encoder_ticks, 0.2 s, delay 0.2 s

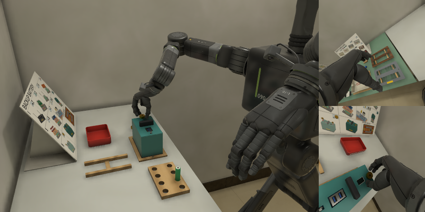R joints 105 68 -114 124 57 -96 120, 398 -374 125, 1 1 -100, 44 -90 -1, 32, tips 15 23 124, 24 70 126, 6 70 125, -10 40 66, -22 39 59. L joints 89 62 -50 118 77 -102 48, 418 282 339, 0 0 -100, -100 0 0, 96, tips 15 12 123, 21 -106 124, 4 -106 125, -13 -107 122, -28 -104 102. Torso joints 353. Base. Camera 751 561 627, -38 -82 -42, -91 42 0
3244,2823,752,3459,2691,953,3418,32,15,23,124,24,70,126,6,70,125,-10,40,66,-22,39,59,3055,2757,1479,3394,2922,889,2599,96,15,12,123,21,-106,124,4,-106,125,-13,-107,122,-28,-104,102,353,0,0,2048

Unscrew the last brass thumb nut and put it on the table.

3237,2668,744,3245,2989,797,3873,33,15,23,124,23,70,126,6,70,125,-10,40,65,-21,39,59,3057,2756,1480,3393,2923,887,2599,96,15,12,123,21,-106,124,4,-106,125,-13,-107,122,-28,-104,102,353,0,0,2048
